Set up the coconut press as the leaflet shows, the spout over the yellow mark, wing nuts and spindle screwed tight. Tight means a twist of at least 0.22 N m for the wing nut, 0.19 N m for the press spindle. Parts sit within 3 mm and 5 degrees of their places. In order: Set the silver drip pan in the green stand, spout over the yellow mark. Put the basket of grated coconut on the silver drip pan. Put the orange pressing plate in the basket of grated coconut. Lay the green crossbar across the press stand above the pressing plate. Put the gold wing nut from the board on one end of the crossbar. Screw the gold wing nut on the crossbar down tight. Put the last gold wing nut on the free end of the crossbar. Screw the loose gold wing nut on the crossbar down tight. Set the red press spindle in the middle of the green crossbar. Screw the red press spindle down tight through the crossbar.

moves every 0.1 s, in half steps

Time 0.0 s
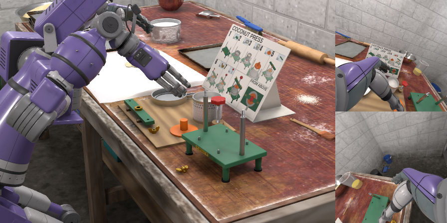C524 R500627600549562562555534423096t515488623i521606624m504606625r487607622e414637556 L471631733551560438424499435096t515512623i521394624m504394625r487393622e398655793

hold
B499498500
B496493500
B492485500
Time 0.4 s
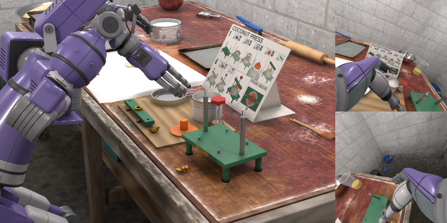C524 R500626599549562562555534423096t515488623i521606624m504606625r487607622e414637555 L471632732551560438424498435096t515512623i521394624m504394625r487393622e398655792

B489477501
B486472501
B483467501
B482466500
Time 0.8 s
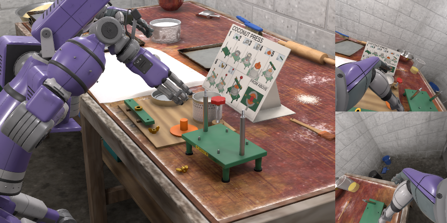C524 R500627585549562562555534423096t515488623i521606624m504606625r487607622e415637543 L471632718551560438424498435096t515512623i521394624m504394625r487393622e398655780

B483466500
B483467501
B485470501
B488475501
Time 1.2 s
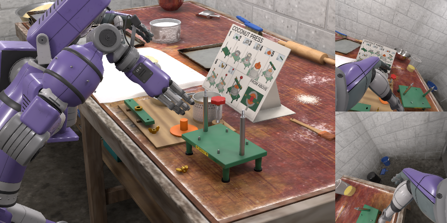C524 R501627570548561562555534424096t515488623i521606624m504606625r487607622e415637528 L471631703551560439424499435096t515512623i521394624m504394625r487393622e398655764

B491482500
B494489500
hold
hold
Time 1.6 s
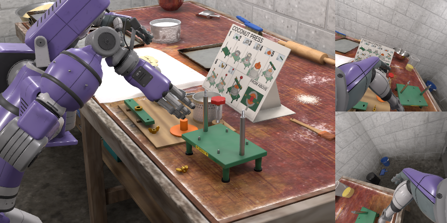C524 R501627566548561562555534424096t515488623i521606624m504606625r487607622e415637522 L471631699551560439424499435096t515512623i521394624m504394625r487393622e399655758

hold
hold
hold
hold
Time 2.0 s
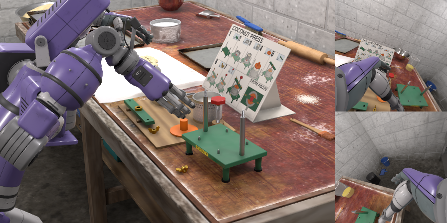C524 R501627566548562562555534424096t515488623i521606624m504606625r487607622e415637522 L471631699551560438424498435096t515512623i521394624m504394625r487393622e399655759

hold
L503504508503498501500t500499500i500501500m500502500r500502500
L506510517506498504500t500493501i500507501m500507500r500507500
L511520534510496509500t500489501i500512501m500512500r500512500
L517528551514492514500t500485501i500514501m500512500r500512500
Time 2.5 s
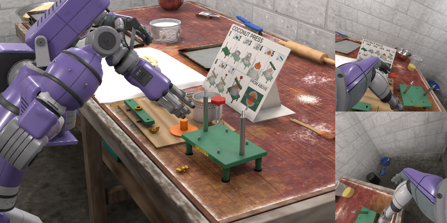C524 R501627566548562562555534424096t515488623i521606624m504606625r487607622e415637522 L472634703550564441425499434088t515505624i521402625m504401625r488401622e398655759

L522536566520488518500t500487500i500512500m500512500r500512500
L525540574522486520500t500488500i500511500m500512500r500512500
L527546580525486521500t500487500i500511500m500512500r500512500
L527550580527484520500t500487500i500512500m500512500r500512500
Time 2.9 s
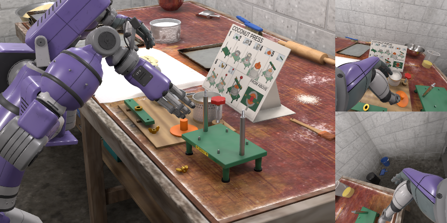C524 R501627566549562562555534424096t515488623i521606624m504606625r487607622e415637522 L477642718545578456431499427056t515489624i521418626m504417625r488417622e396655759

L527556580528484519500t500490500i500512500m500512500r500512500
L528560577528482519500t500491500i500506500m500511500r500511500
L528568575528482519500t500498500i500506500m500505500r500505500
L527574573530482519500t500497500m500503500r500503500
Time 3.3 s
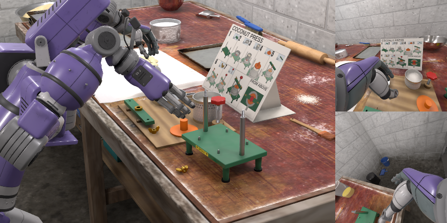C524 R501627566549562562555534424096t515488623i521606624m504606625r487607622e415637522 L483655735537590477440504420033t515477625i521429626m504430625r488430622e397656759

L525580568530480517500t500498499i500503499
L521582558529480515500t501489498i500506499m500504499e508516497
L521588552531482514500t500499500i500501500m500501500
L519588546530482512500t500495499i500503499m500502499
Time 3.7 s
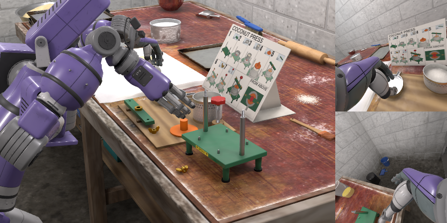C524 R501627566548562562555534424096t515488623i521606624m504606625r487607622e416637522 L487672749527596501450515415022t516471623i521435625m504433625r488431622e399660758

L516590539530482512500t499504501i500497500m500499500
L514592533528482511500
L512584526525484510500i500497501
L511572517522488507500e519524487
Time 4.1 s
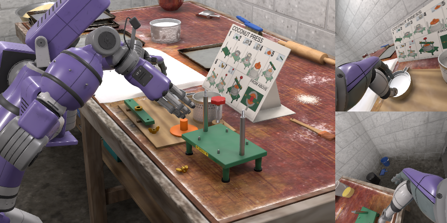C524 R501627566548562562555534424096t515488623i521606624m504606625r487607622e416637522 L489690757518596523459528413028t515475624i521432625m504432625r488431622e403667756

L506552511517492505500e514514491
L502532506511494502500
L501516502
hold
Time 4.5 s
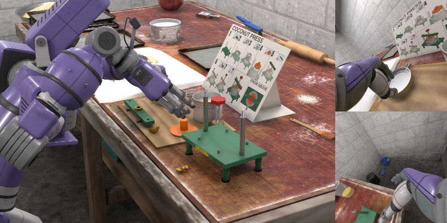C524 R501627566549562562555534424096t515488623i521606624m504606625r487607622e415637522 L490698759514594532462535414028t515475624i521432625m504432625r488431622e405669754

hold
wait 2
L501510502t500498500i500501500r500502500
L504522505t501492499i500504499m500501500
L505542509t500498500i500501500m500500501
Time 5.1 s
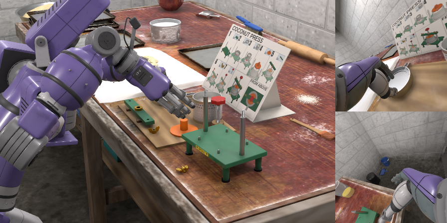C524 R501627566548562562555534424096t515488623i521606624m504606625r487607622e415637522 L490700759514594531462534414025t515472624i521433625m504432625r488433622e405670754

L508552510500502500500t501493498i500504499m500502500
L505554509t500503500i500500501m500501500
L504544505
L501534502
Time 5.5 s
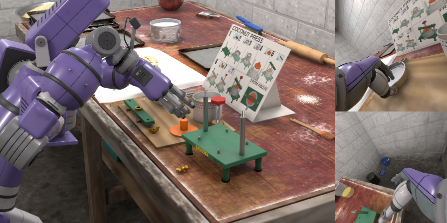C524 R501627566548562562555534424096t515488623i521606624m504606625r487607622e415637522 L492710761514594531461534415023t515471624i521434626m504433625r488433622e404675753

L500522500t500500501i500504500m500503500r500503500
L500510500t500497500i500507499m500505500r500505500
Lt500496500i500507499m500505500r500505500
Lt500496500i500506500m500505500r500505500
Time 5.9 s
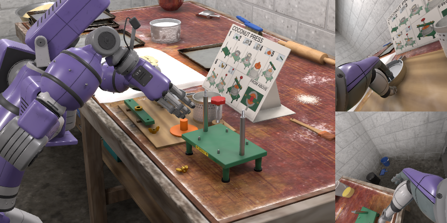C524 R501627566548562562555534424096t515488623i521606624m504606625r487607622e415637522 L492713761514594531461534415016t515470624i521440625m504438625r488437622e404676752

Li500504500m500505500r500505500
Lt500497500i500505500m500505500r500505500
Lt500496500i500505500m500505500r500505500
Li500505500m500505500r500501500
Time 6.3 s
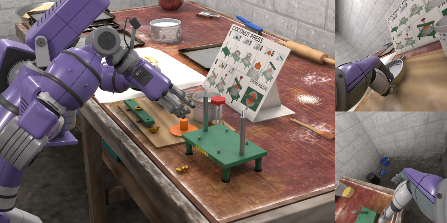C524 R501627566548562562555534424096t515488623i521606624m504606625r487607622e415637522 L492713761514594531461534415006t515466624i521445626m504444625r487443622e404676752

Lt500496500i500500499m500505500
Lt499500500i500502499m500501500r500501499
Lt500494498i499506498m500501499
Lt501487496i499511497m500502498r500502499
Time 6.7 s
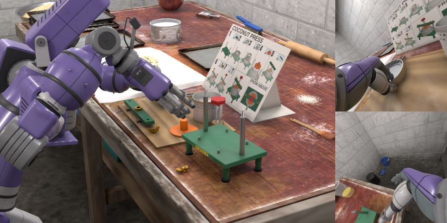C524 R501627566548562562555534424096t515488623i521606624m504606625r487607622e415637522 L492713761514594531461534415002t515464624i521447626m504447625r487443622e404676752

Lt502483493i499512495m500504497r500502499
L500494500i499512495
L500486500500502500500t501483494i499513495m500504498r501502499e500486504
L500470500498506501500
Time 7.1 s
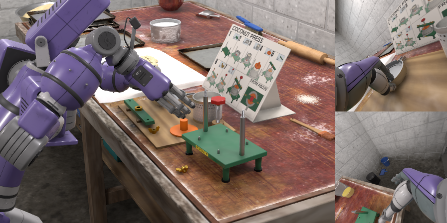C524 R501627566548562562555534424096t515488623i521606624m504606625r487607622e415637522 L492712761514594531461534415000t516462623i521448626m504448624r487444621e404675753

L500458500497510503500
L500444500496520506500
L501434497496528508500
L499428498495536508500
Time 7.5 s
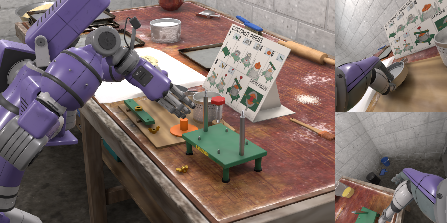C524 R501627566548562562555534424096t515488623i521606624m504606625r487607622e415637522 L492702761514595526448530420000t515462624i521447626m504448624r488443621e401669756

L499426498492540507500
L501424497492544507500e466454519
L500422496491544505500e469454515
L500424496491544505500
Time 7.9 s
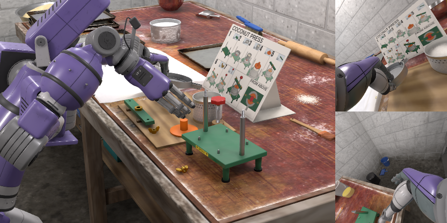C524 R501627566548562562555534424096t515488623i521606624m504606625r487607622e415637522 L492687760515597516425522437000t515462624i521447626m504448625r488443621e395661759

L500424496491544503500
L502426493492544503500
L500426494494544500500
L501426491494544500500
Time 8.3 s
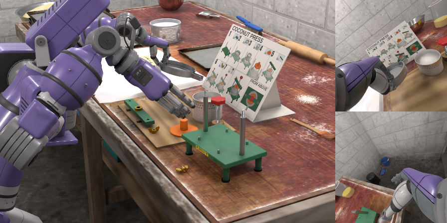C524 R501627566548562562555534424096t515488623i521606624m504606625r487607622e415636522 L492672758516599506409517463000t515462624i521447626m503448625r488443621e392655760

L501428491491544499500
L501428487491544499500
L501426485492544496500
L503426484493544494500
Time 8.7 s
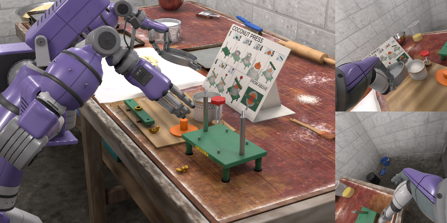C524 R501627566549562562555534424096t515488623i521606624m504606625r487607622e415636522 L492657755517598494402516492000t515462624i521447626m504448625r488443621e396650760

L503432484493542494500e529470492
L503438484493538494500
L501448485493532494500
L500462489496524495500
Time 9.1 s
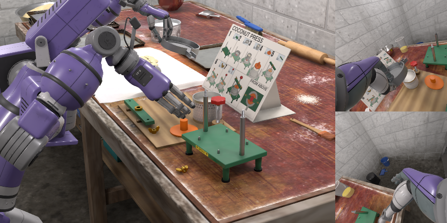C524 R501627566548562562555534424096t515488623i521606624m504606625r487607622e415637522 L493645751517597485404520518000t515462624i521447626m504448625r488443621e402645757

L502476493497514497500i499514494m501504499r499501500
L501488497499506498500
hold
Lr500503499
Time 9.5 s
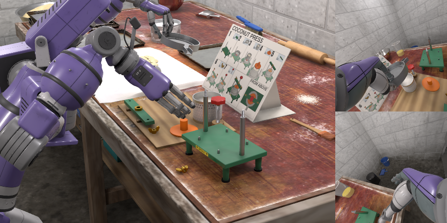C524 R501627566548562562555534424096t515488623i521606624m504606625r487607622e415637522 L493642750517597483405521524000t515463624i522448626m504448625r487442622e404643756

hold
L500498500499500498500
hold
B500500499
